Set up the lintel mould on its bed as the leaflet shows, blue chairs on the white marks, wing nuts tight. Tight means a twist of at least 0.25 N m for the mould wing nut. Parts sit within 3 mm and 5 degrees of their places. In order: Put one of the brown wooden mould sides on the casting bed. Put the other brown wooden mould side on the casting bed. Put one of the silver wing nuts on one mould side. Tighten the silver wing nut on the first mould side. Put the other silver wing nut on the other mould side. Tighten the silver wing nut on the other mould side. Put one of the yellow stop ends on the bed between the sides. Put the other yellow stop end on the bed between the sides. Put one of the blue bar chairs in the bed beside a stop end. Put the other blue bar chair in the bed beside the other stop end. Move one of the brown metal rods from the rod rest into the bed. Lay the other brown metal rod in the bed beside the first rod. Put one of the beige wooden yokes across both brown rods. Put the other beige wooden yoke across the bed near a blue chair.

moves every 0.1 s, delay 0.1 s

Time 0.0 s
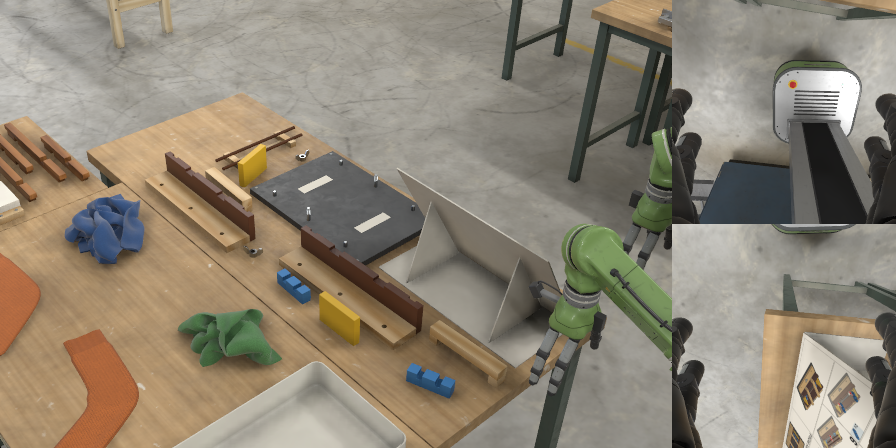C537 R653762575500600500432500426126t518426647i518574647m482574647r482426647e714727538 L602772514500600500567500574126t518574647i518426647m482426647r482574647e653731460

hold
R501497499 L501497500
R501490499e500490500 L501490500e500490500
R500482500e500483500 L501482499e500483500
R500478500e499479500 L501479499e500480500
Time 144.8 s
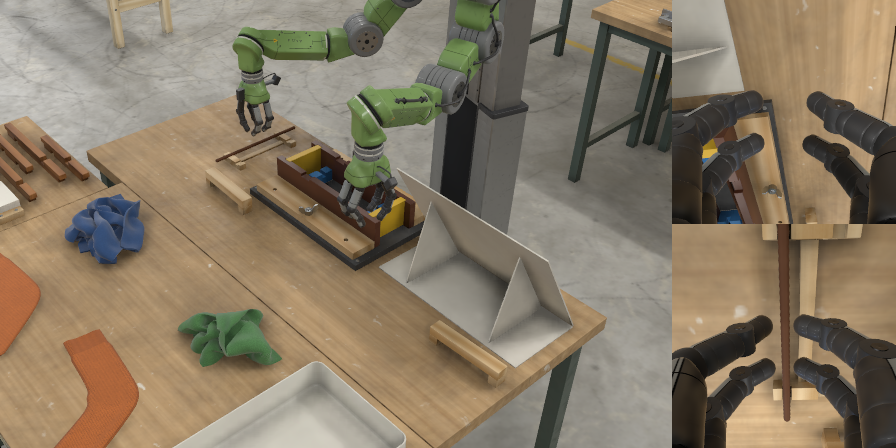C537 R445801767500600500566499425014t519485647i518515647m482515647r482485646e520738784 L517763612500600500415500447030t519523646i518477646m482477647r482523646e560721673

R500514500t500498500i500503500m500503500r500497500
R500527499
R501529499500501501500t500498500i500502500m500502500r500498500
R501522500
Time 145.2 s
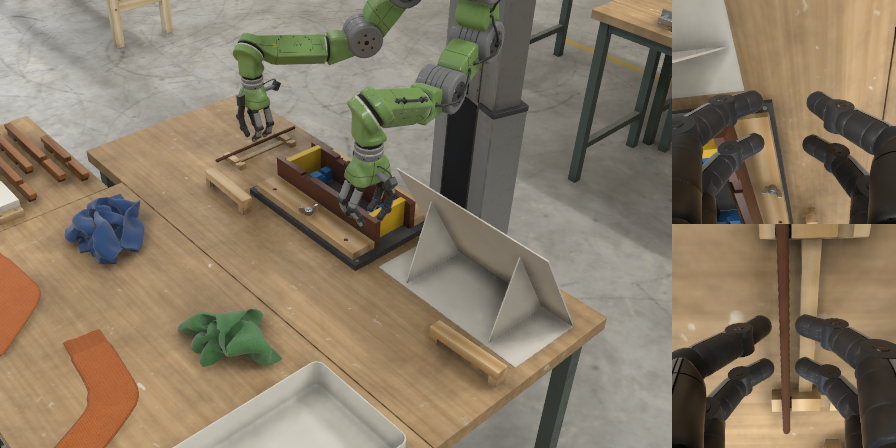C537 R444807767501600500566499425017t519483647i518517647m482517647r482483646e519739784 L517763612500600500415500447030t519523646i518477646m482477647r482523646e560721673

R501513500500500501500
hold
R501500501
hold
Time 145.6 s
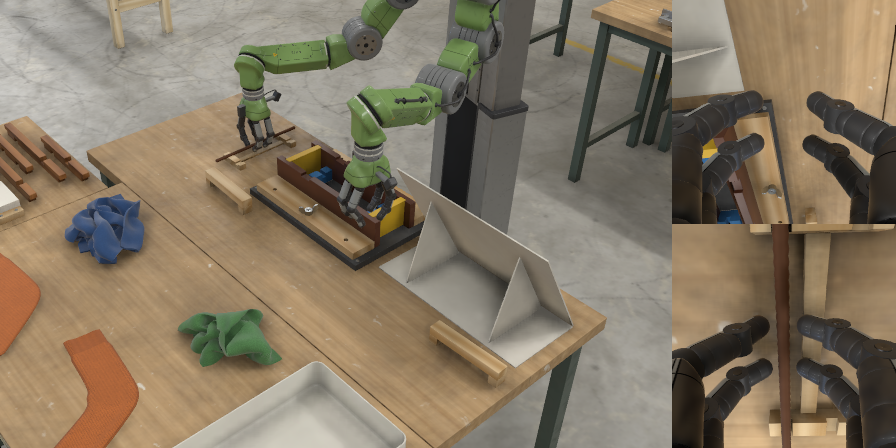C537 R444813767500600500566500425019t519483647i518517647m482517647r482483646e519741784 L517763612500600500415500447030t519523646i518477646m482477647r482523646e560721673

Rt500503500i500497500m500497500r500503500
Rt500505500i500495500m500494500r500505500
Rt500505500
Rt500505500i500495500m500494500r500505500
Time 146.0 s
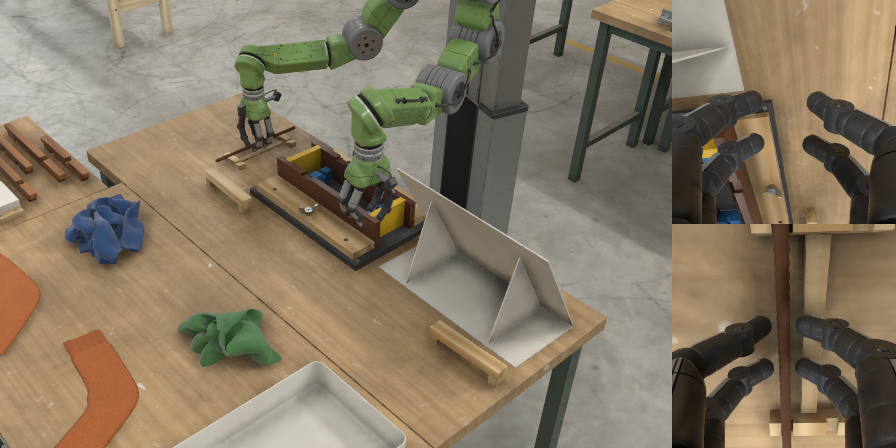C537 R444813767500600500566500425014t519485647i518515647m482515647r482485647e519741784 L517763612500600500415500447030t519523646i518477646m482477647r482523646e560721673

Rt500505500i500495500m500494500r500505500
Rt500505500i500495500m500499500r500505500
Rt500503499i500496499m500495498r500504499
Rt500508496i500489495m500487494r500511495
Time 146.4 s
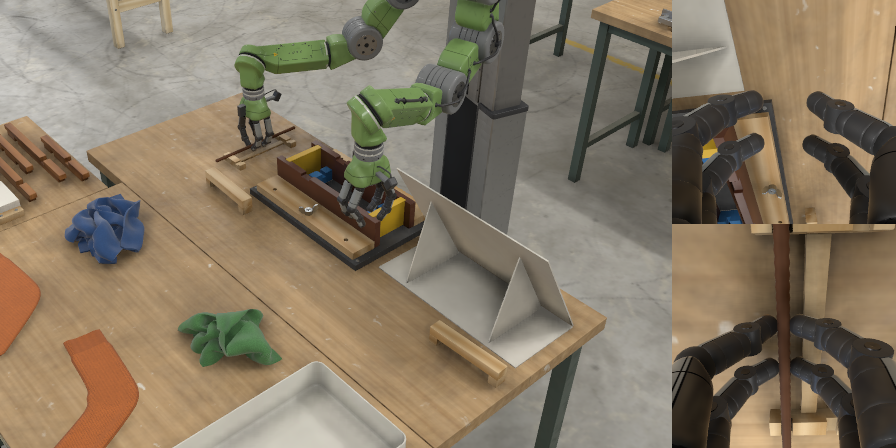C537 R444813767500600500566500425007t519489648i518512648m482512648r482489647e519741784 L517763612500600500415500447030t519523646i518477646m482477647r482523646e560721673

Rt500513493i500481490m500479490r500517491
Rt500514493i500480490m500478489r500519490
R501497500 L503500499
R502484497500498500500m500480490 L511505491500499500500
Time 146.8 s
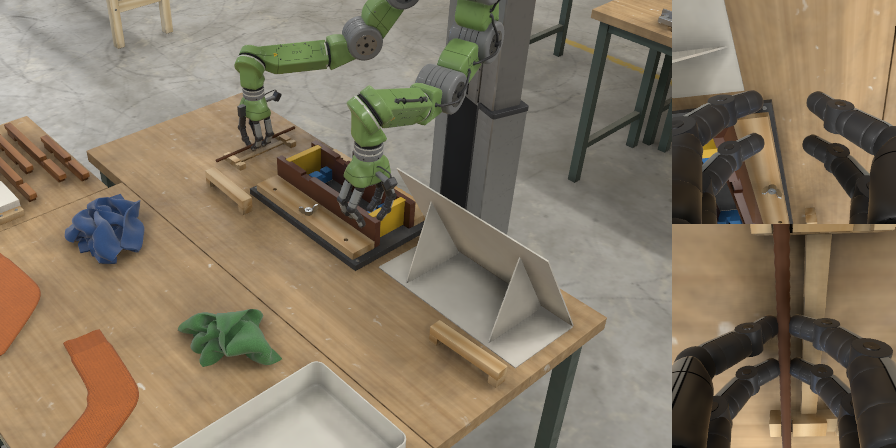C537 R445813767500600500566500425004t519490646i518510646m482510647r482490646e520741784 L517763612500600500415500447030t519523646i518477646m482477647r482523646e560721673

R504470491501495499500 L520512481500498500500
R510463476502488497500 L530518470500497500500
R517462461502481496500 L537522463500496500500
R521464451503476495500 L541523459499496500500
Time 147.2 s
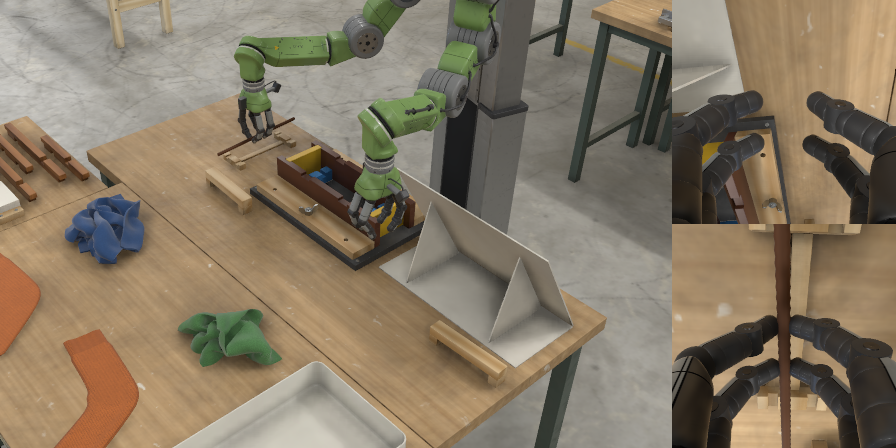C537 R447802760502600502575500434004t519490646i518510646m482510647r482490646e520738782 L526769603500600501417501445030t519523646i518477646m482477647r482523646e562723667

R523468447503474494500 L542524458499496500500
R525472446502473492500 L542524458499495500500
R527474446502472491500 L541524459499495500500
R532477448501471491500 L541524459498496500500
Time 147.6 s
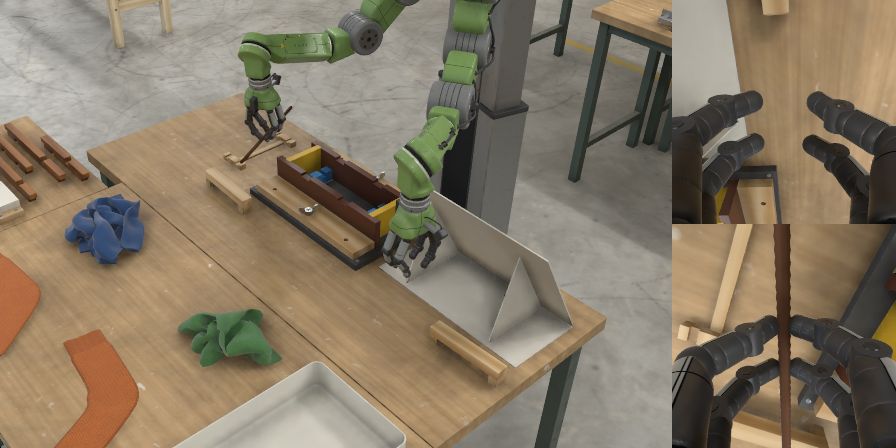C537 R456790741508599507592496461004t519490646i518510646m482510647r482490646e517733776 L541779586500600502420501440030t519523646i518477646m482477647r482523646e564724659

R538479450500471491500e495477476 L541523459498496500500e506500484
R544483454499470490500e499478477 L541523460498496500500
R548487458499471490500e502482478 L539521462499496500500
R553492463499472489500 L532517469499497500500e511481467
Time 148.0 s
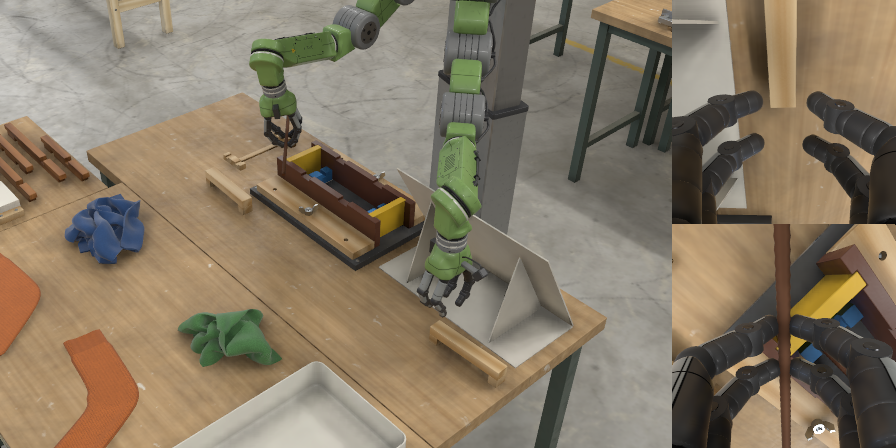C537 R471782719516598514599484503004t519490646i518510646m482510647r482490646e515725767 L558790569500600501424501435030t519523646i518477646m482477647r482523646e569722644

R556496467498473489500 L523511478498498500500e508480475
R557501471497473489500 L512505489
R555507474497475489500 L503500498498499500500
R546514479497480490500
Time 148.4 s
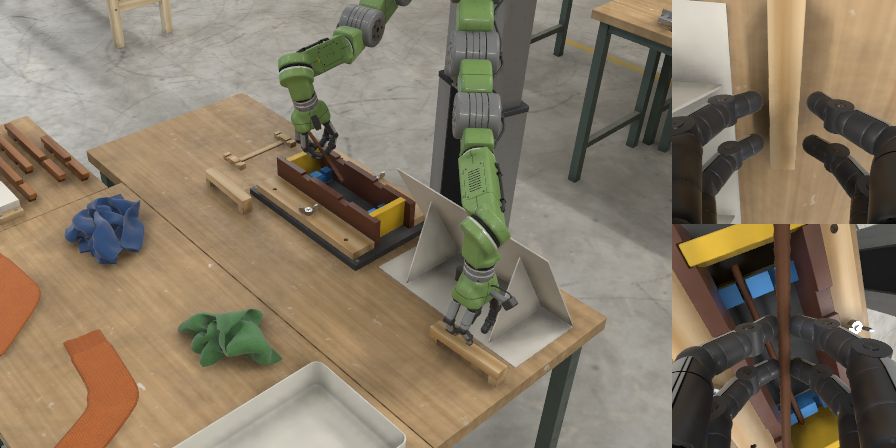C537 R494780704523595520586471541004t519490646i518510646m482510647r482490646e518721759 L568796558500600501426501433030t519523646i518477646m482477647r482523646e573715633

R533519484498485493500
R520519491498492496500
R509514497498497498500
R502507501 L501499502
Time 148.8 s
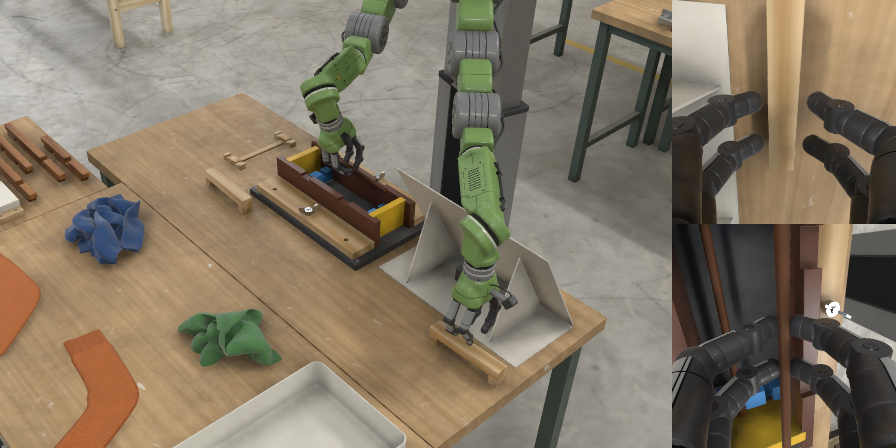C537 R509789697527593524571463560004t519490646i518510646m482510647r482490646e521724753 L568796558500600500426500432030t519523646i518477646m482477647r482523646e573715633

hold
hold
R501499501
Lt500503500i500496500m500496499r500503500
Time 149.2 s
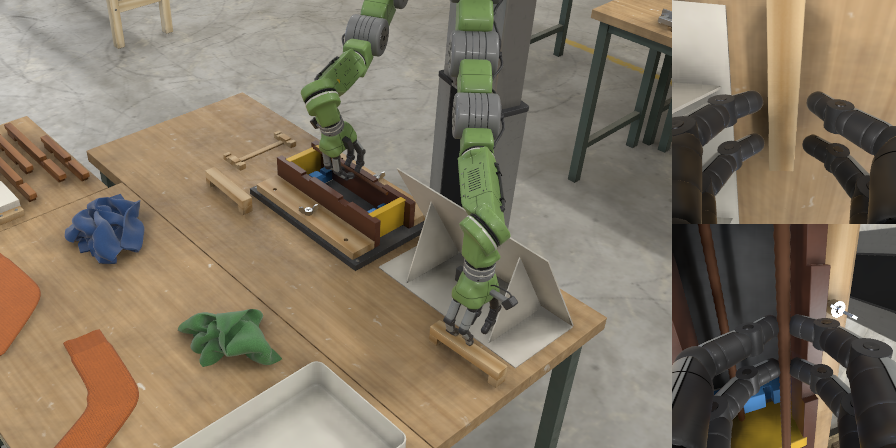C537 R509790697528593523571464561004t519490646i518510646m482510647r482490646e521725754 L568796558500600500426500432030t519523646i518477646m482477647r482523646e573715634

R500502501 Lt500507500i500493500m500493499r500507500
R500507501 Lm500494500
R500513501
R501517501
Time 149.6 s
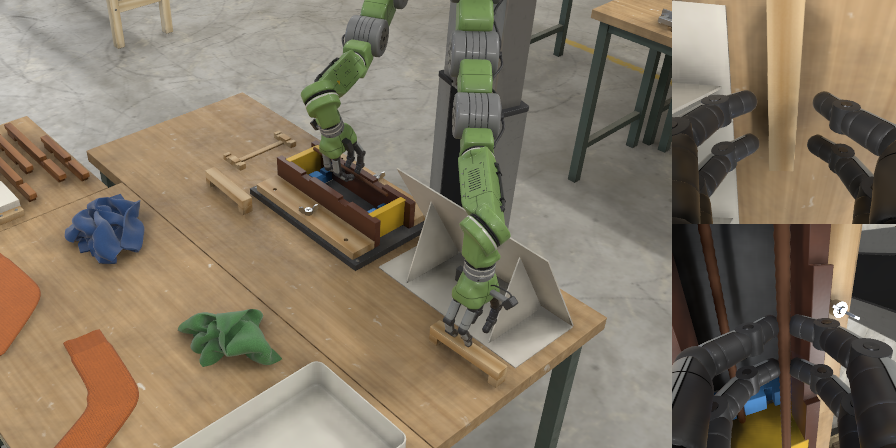C537 R509792697528593524571464561004t519490646i518510646m482510647r482490646e521726753 L568796558500600500426500432043t519530646i518471646m482471646r482529646e573715634

R501521502 Lm500499500
R501523502
R500520501
R500515501
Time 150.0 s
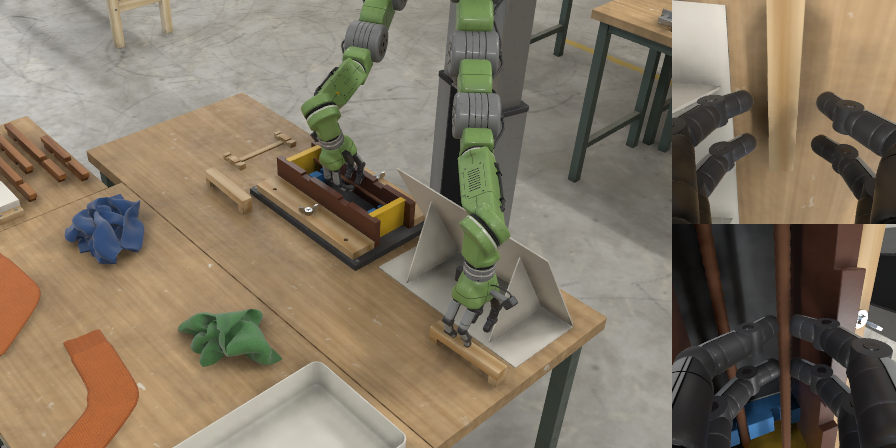C537 R509801697528593524571463561004t519490646i518510646m482510647r482490646e521729753 L568796558500600500426500432044t519530646i518470646m482470647r482530646e573715634

R500507501
hold
hold
hold
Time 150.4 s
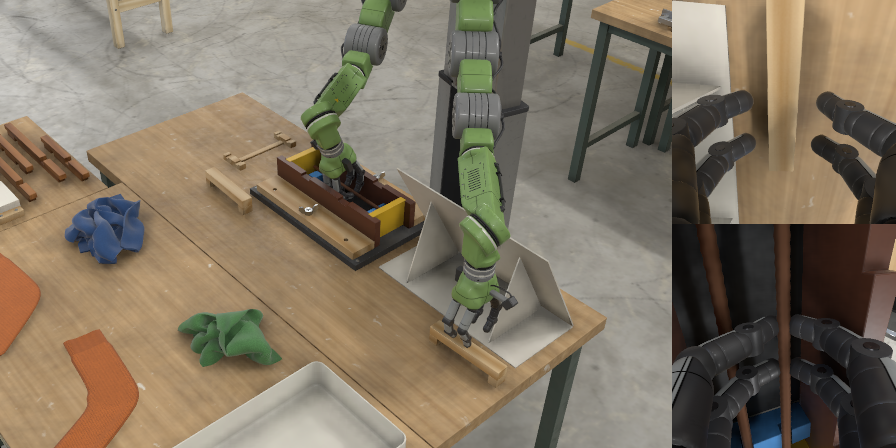C537 R509805697528593524571463561004t519490646i518510646m482510647r482490646e520730752 L568796558500600500426500432044t519530646i518470646m482470646r482530646e573715634

hold
L500508502
L500518502
L501524502
